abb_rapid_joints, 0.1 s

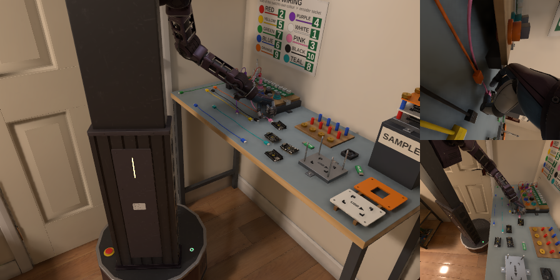R joints 44 0 125 86 -29 -10 -67, 134 -526 807, -61 -22 -76, 33 -94 1, 11, tips 14 23 90, 14 56 92, 6 37 63, -8 34 55, -18 33 50. Torso joints 807. Base. Camera -1053 -222 1446, 85 -4 -53, -4 -100 1
MoveAbsJ [44.5,0.2,124.9,86.1,-29.0,-10.4,-67.3], vmax, fine, tool0;
g_MoveTo 10.9;
Set_thumb [14.3,22.9,90.2];
Set_index [14.3,56.0,91.7];
Set_middle [5.7,36.7,62.5];
Set_ring [-8.1,33.9,55.2];
Set_little [-18.1,32.6,50.0];
Set_torso [806.7];
Set_base [0.0,0.0,0.0];

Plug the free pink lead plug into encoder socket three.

MoveAbsJ [42.8,0.5,124.2,86.1,-28.3,-12.1,-67.2], vmax, fine, tool0;
g_MoveTo 11.1;
Set_thumb [14.3,22.7,90.3];
Set_index [14.4,56.7,91.7];
Set_middle [5.7,36.8,61.8];
Set_ring [-8.1,33.8,54.8];
Set_little [-17.7,32.7,49.6];
Set_base [0.1,0.0,0.0];
